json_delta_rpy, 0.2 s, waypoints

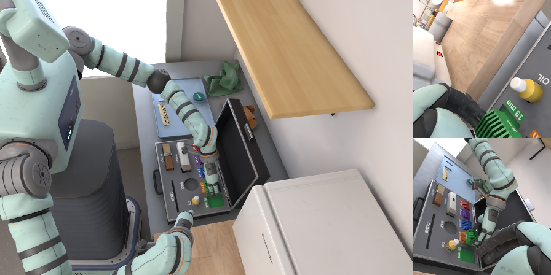R 421 -293 242, 3 10 -99, 35 93 11, 50, tips 13 8 105, 18 70 106, 3 71 105. L 532 -74 91, 19 4 -98, -21 98 0, 42, tips 13 -11 105, 17 -65 106, 3 -65 105. Base. Camera 381 -592 1061, 11 60 -79, 99 -3 12

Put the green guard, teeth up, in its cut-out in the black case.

{"right": {"position": {"x": 0.0, "y": 0.7, "z": 0.2}, "grip": 0.61, "thumb": {"thumb_x": -0.7, "thumb_y": 0.1, "thumb_z": 0.0}, "index": {"index_x": 0.0, "index_y": -0.8, "index_z": -0.1}, "middle": {"middle_x": 0.0, "middle_y": 0.8, "middle_z": -0.1}}, "left": {"position": {"x": 16.8, "y": -36.6, "z": -18.0}, "rotation": {"roll": -0.4, "pitch": -0.2, "yaw": 0.0}, "grip": 0.34, "thumb": {"thumb_x": 0.9, "thumb_y": -12.0, "thumb_z": -1.2}, "index": {"index_x": -0.4, "index_y": 8.6, "index_z": -1.1}, "middle": {"middle_x": 0.2, "middle_y": 3.3, "middle_z": 0.0}}, "base": {"forward": -0.1, "left": 0.0, "turn_left": 0.0}}
